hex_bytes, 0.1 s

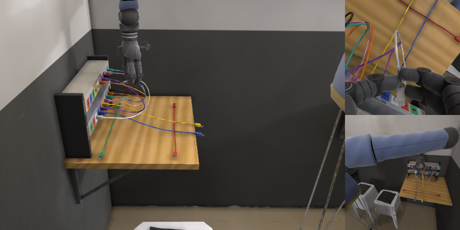R -165 467 1161, -1 100 -3, 46 -2 -89, 2, tips 0 -15 158, 15 4 160, -15 14 160. Base. Camera 1557, 0 47 88, 100 -1 0

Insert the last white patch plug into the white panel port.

76D78E8117E37EC96BFFF800800800800800800800800800800800800
